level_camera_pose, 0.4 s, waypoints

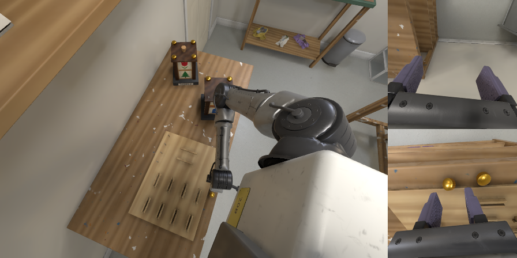R 104 789 37, 0 100 0, -21 0 -98, 42. L -346 570 -460, 0 100 0, -46 0 -89, 94. Base. Head -62 68. Camera 857, 0 93 37, 100 0 0
R526697259500600500479500402042 L413643135500600500454500411094 B500500500 E500500

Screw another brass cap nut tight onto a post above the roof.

R527709261500600500478500402042
